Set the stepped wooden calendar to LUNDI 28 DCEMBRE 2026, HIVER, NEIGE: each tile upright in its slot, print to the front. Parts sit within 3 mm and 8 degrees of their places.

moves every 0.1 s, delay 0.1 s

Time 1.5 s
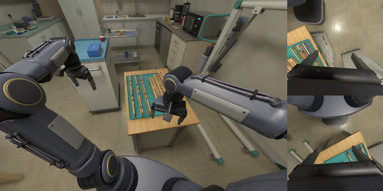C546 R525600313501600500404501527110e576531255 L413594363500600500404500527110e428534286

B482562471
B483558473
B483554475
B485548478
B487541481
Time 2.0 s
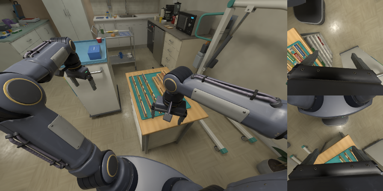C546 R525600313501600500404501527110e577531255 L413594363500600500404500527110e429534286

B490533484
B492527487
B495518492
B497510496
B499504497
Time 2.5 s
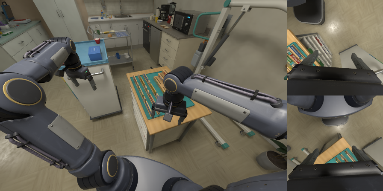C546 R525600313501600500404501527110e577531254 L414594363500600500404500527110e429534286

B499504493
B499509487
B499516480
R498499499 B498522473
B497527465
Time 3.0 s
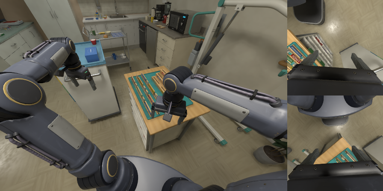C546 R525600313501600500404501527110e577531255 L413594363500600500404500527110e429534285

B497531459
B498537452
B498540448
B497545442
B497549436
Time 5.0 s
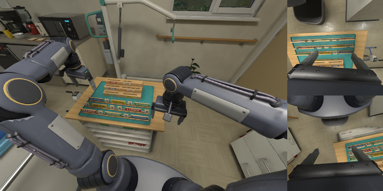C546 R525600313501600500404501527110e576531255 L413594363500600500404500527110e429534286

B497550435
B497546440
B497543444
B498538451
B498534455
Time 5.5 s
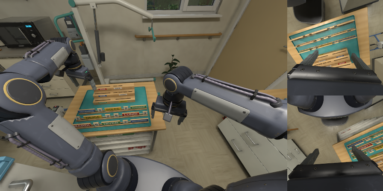C546 R525600313501600500404501527110e576531255 L413594363500600500404500527110e428534286

B498528463
B497524469
B498519476
B499513482
B499508490
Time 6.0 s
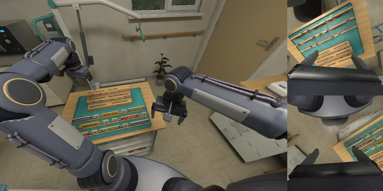C546 R525600313501600500404501527110e577531255 L413594363500600500404500527110e429534286

hold
hold
hold
hold
hold
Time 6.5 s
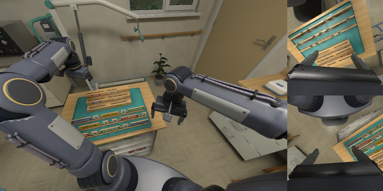C546 R525600313501600500404501527110e576531255 L413594363500600500404500527110e428534286

hold
hold
L506506498500503500460
L513514497500508500460
L524520495500513500460
L533523493500516500500
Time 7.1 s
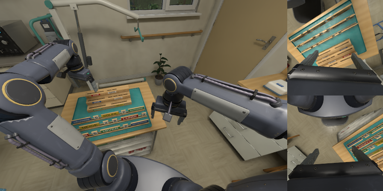C546 R525600313501600500404501527110e576531255 L416598362500600499405500532110e428534285

L538526492501518500460
L540529492501520500460
L540531492500520500460
L539532492500519500460
L540533492500519500465
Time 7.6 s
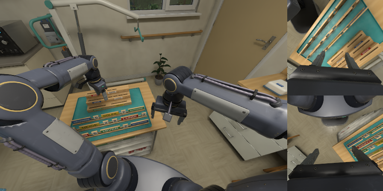C546 R525600313501600500404501527110e576531255 L438615359500600500424500565052e429533285

L540533491500519500500
L541533491500519500500
L540532492500519499500
L540532492500519499500
L538531492500519500500
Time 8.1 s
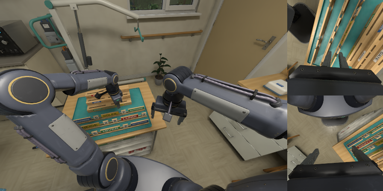C546 R525600313501600500404501527110e576531255 L459633355500600500452500588024e432535295

L531529494501517500500
L524527495501513499500
L514524497500508499500
L505520498
L500513499
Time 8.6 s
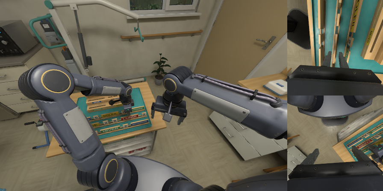C546 R525600312501600500404501527110e576531255 L472648352500600500475500597024e436539306

L499507499
L500502499
hold
hold
hold
hold
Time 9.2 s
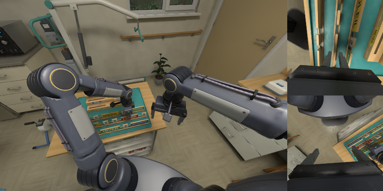C546 R525600312501600500404501527110e576531255 L472651352500600500475500597024e436539307

L500498499
hold
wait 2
L500505499
L500511499
L500515499
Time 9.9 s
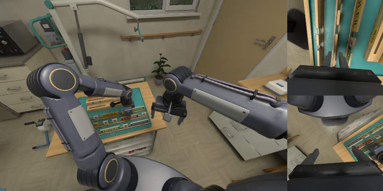C546 R525600313501600500404501527110e576531255 L472653352500600500475500597024e437540309

L500517499
L500514499
L500510499
hold
hold
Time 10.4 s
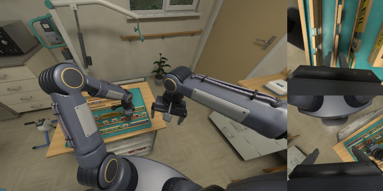C546 R525600312501600500404501527110e576531254 L472660352500600500475500597024e438543313

hold
L500499499500500500476
hold
hold
hold
hold
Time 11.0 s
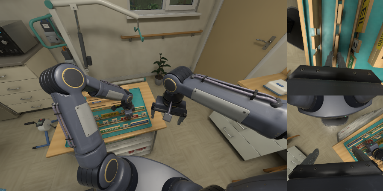C546 R525600312501600500404501527110e576531255 L472660352500600500475500597007e438543313

hold
L501494499
L501483499
L497476501
L491475505
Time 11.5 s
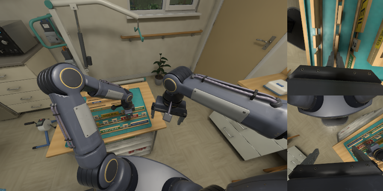C546 R525600312501600500404501527110e576531254 L472656352500600500475500597007e437540309

L481478512
L469481519
L461483525
L457484528
L456485528
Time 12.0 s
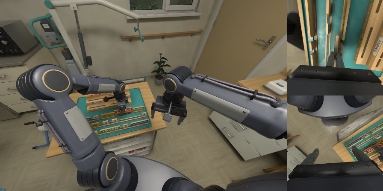C546 R525600313501600500404501527110e576531255 L457645362501600500475501597007e431540305

L456486527
L457487527
L457488527
L458489527
L457488528501500501500
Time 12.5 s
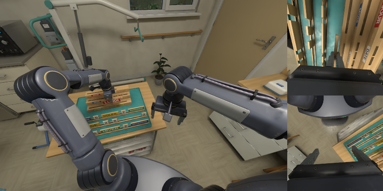C546 R525600312501600500404501527110e576531254 L433638378501600499475501597007e426544309

L457489528
L456489528
L456490528
L457491527
L463492523
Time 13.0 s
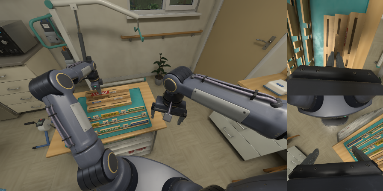C546 R525600312501600500404501527110e576531254 L409633393500600500475500597007e421555320

L470493519
L480495513
L492497505
L499499500
L501502499
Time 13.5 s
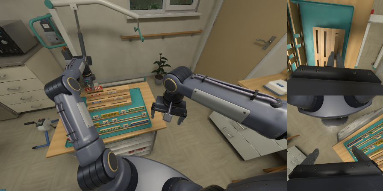C546 R525600312501600500404501527110e576531254 L398631400500600500475500597007e419563325

L501503499
hold
hold
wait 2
L500501499
L499504499
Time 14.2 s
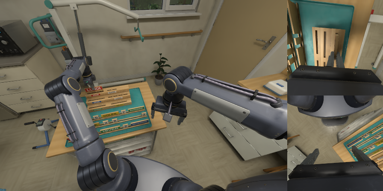C546 R525600312501600500404501527110e576531254 L398632401500600500475500597007e419563325

L499508499
L500510499
L501509499
L501508499
L501504499
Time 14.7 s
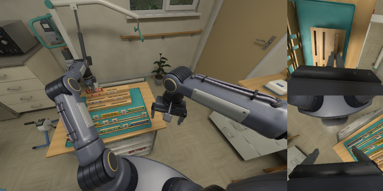C546 R525600312501600500404501527110e576531254 L397637401500600500475500597007e418565326

hold
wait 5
L501499499500500500517
hold
hold
hold
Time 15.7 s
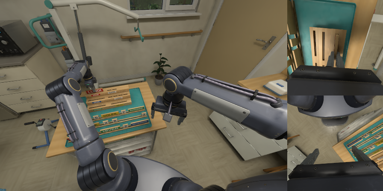C546 R525600312501600500404501527110e576531254 L397638401500600500475500597008e418565326

hold
hold
L500494498
L501486498
L501481499
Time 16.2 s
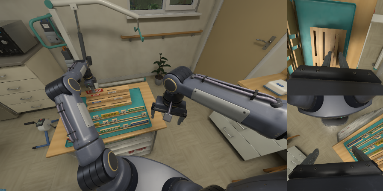C546 R525600312501600500404501527110e576531254 L398636400500600500475500597024e419564326

L501480499
L505483495
L512488487
L522493478
L532498469
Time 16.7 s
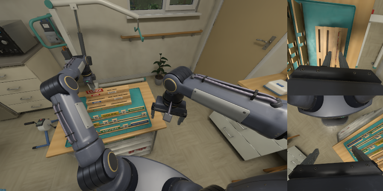C546 R525600312501600500404501527110e576531254 L403629396500600500475500597024e420556320

L538503464
L539506462
L540508461
L541509461
L542511460
